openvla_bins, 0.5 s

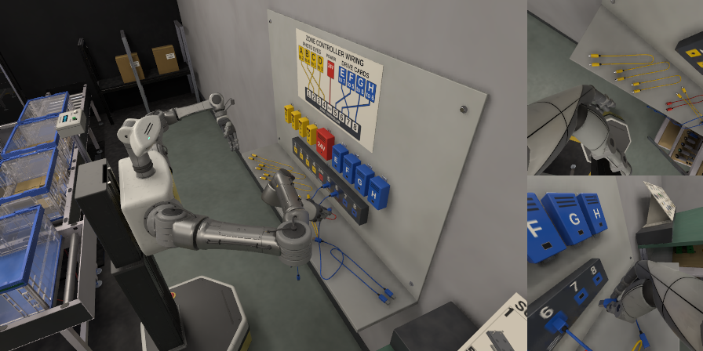R 247 141 1303, 70 18 69, 57 44 -69, 0, tips 17 43 134, 18 67 136, 7 49 68, -11 47 60. L -165 -175 1688, 15 85 -51, -33 -44 -84, 104, tips 9 10 133, 25 -112 135, 6 -113 135, -11 -113 131. Base. Camera 1856, -10 -79 -60

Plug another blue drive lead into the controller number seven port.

144 116 137 132 172 161 0 127 128 128 128 127 127 128 128 128 128 128 128 128 128 128 128 128 128 255 128 128 128 128 128 128 128 128 128 128 128 128 128 128 128
